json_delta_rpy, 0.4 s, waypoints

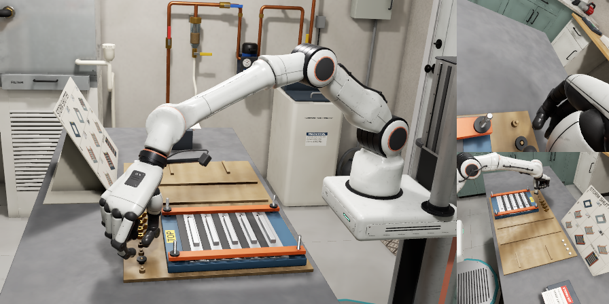R 776 333 37, 0 -1 -100, 64 77 0, 15, tips 24 41 154, 25 92 157, 9 61 105, -14 57 94, -30 56 85. Base. Camera 796 1361 645, -19 -92 -34, -98 18 5

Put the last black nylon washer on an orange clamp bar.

{"arm": {"position": {"x": -2.4, "y": 2.3, "z": -33.8}, "rotation": {"roll": 0.4, "pitch": 0.0, "yaw": -0.5}, "thumb": {"thumb_x": -0.1, "thumb_y": 0.1, "thumb_z": 0.0}, "middle": {"middle_x": 0.0, "middle_y": 0.2, "middle_z": -0.5}, "ring": {"ring_x": -0.1, "ring_y": -0.5, "ring_z": -0.5}, "little": {"little_x": 0.2, "little_y": 0.1, "little_z": 0.2}}}
